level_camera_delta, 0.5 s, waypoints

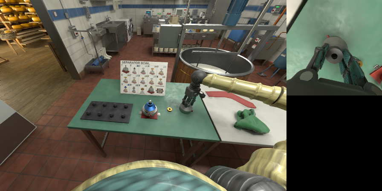R 342 576 543, 0 100 0, -93 0 -36, 43. Head -16 42. Camera 653, 0 68 74, 100 0 0

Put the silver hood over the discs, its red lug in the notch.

R364404481501567500491
